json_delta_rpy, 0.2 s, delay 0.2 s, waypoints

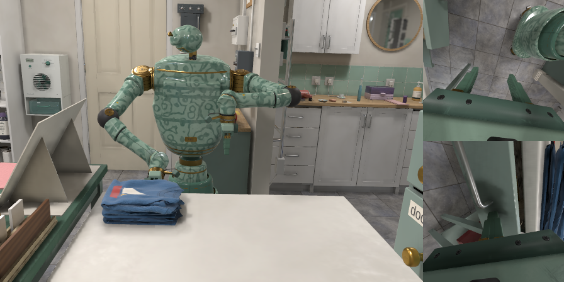R 601 -133 729, 82 1 -58, 58 0 82, 0. L 404 155 900, -1 1 -100, -100 0 1, 65. Base. Camera 1900 22 1346, -96 4 -26, 4 100 3

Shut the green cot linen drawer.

{"right": {"position": {"x": 11.3, "y": 0.7, "z": -0.7}, "rotation": {"roll": -0.1, "pitch": -6.4, "yaw": 0.0}}, "left": {"position": {"x": 0.1, "y": 0.2, "z": -0.1}}, "base": {"forward": 0.0, "left": -0.3, "turn_left": 0.0}}
